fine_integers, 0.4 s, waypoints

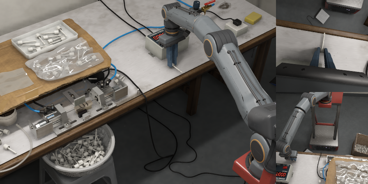R 820 -232 22, -11 -1 -99, -2 100 0, 18. Camera -429 994 1383, 58 -47 -67, -61 -79 3
82002,-23226,2226,264,-30320,70,1753

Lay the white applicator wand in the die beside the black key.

80334,-22493,6716,535,-30305,-50,1193
